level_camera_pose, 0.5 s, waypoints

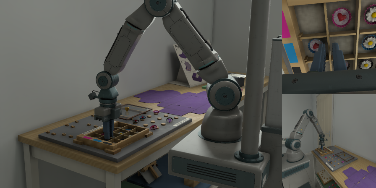R -125 527 1398, 0 100 0, 57 0 82, 12. Base. Camera 1374, 0 25 97, 100 0 0
R469632600500600500557500582012 B500500500

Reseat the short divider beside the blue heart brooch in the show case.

R469631600500600500558500581002 B500500499
